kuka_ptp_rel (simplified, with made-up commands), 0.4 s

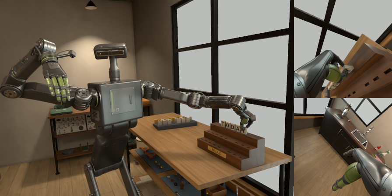R joints 44 111 0 118 112 -87 26, 303 -387 466, 0 0 -100, 100 0 0, 96, tips 15 -12 123, 21 106 124, 4 106 125, -13 107 122, -28 104 102. L joints 69 42 -56 55 18 -108 62, 532 534 183, -41 20 -89, -29 -95 -9, 6, tips 15 -32 124, 15 -63 125, 7 -42 71, -10 -39 63, -21 -39 57. Torso joints 453. Base. Camera 1155 -612 566, -79 59 -15, 60 80 -6

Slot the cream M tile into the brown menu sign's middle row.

L: PTP_REL {A1 0.92, A2 -0.26, A3 0.07, A4 -0.21, A5 -0.23, A6 -1.02, A7 -0.38}
L: GRIP(17.6)
L: SET_thumb({thumb_x -0.1, thumb_y 7.8, thumb_z 0.0})
L: SET_index({index_x 0.4, index_y -7.3, index_z 0.1})
L: SET_middle({middle_x 0.2, middle_y -0.2, middle_z 3.2})
L: SET_ring({ring_x 0.1, ring_y 0.8, ring_z 1.1})
L: SET_little({little_x 0.0, little_y -1.1, little_z 0.6})
